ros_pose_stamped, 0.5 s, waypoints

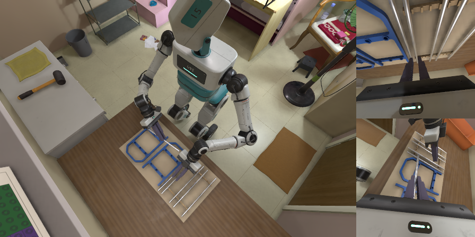R 485 90 127, 13 67 -73, 95 14 30, 8. L 591 294 66, 69 -5 -73, 7 100 0, 16. Base. Camera 697 390 1162, -32 -28 -91, -67 75 1
right_pose: {position: {x: 0.4852, y: 0.0897, z: 0.1272}, orientation: {x: -0.570, y: -0.736, z: -0.327, w: 0.163}}
right_gripper: {position: 0.0082}
left_pose: {position: {x: 0.5908, y: 0.2937, z: 0.0655}, orientation: {x: 0.031, y: 0.928, z: -0.013, w: 0.370}}
left_gripper: {position: 0.0163}
base: {forward: 0.0000, left: 0.0000, turn_left: 0.000}

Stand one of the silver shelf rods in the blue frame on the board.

right_pose: {position: {x: 0.5145, y: 0.0788, z: 0.1552}, orientation: {x: -0.350, y: -0.866, z: -0.356, w: -0.010}}
right_gripper: {position: 0.0000}
left_pose: {position: {x: 0.5907, y: 0.2937, z: 0.0655}, orientation: {x: 0.031, y: 0.928, z: -0.013, w: 0.370}}
